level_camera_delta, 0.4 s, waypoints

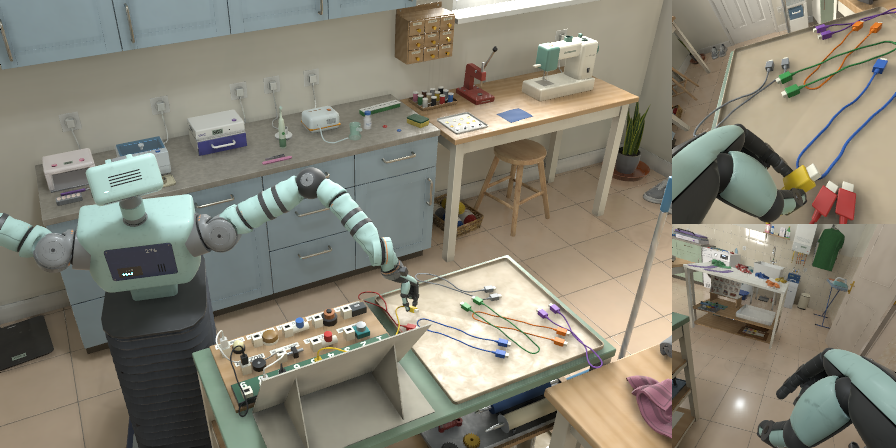R -861 1075 1176, 49 86 9, 18 0 -98, 16, tips 12 20 104, 13 59 105, 6 36 62. L 185 1254 1467, 7 88 -47, -68 -30 -67, 5, tips 13 -27 104, 13 -52 105, 6 -37 53. Base. Camera 1320, -1 55 84, 100 2 0

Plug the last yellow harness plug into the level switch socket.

R500499501t500500500i499501500m500500500 L490410490504515502495t502481493i503519493m500500500 B500500500
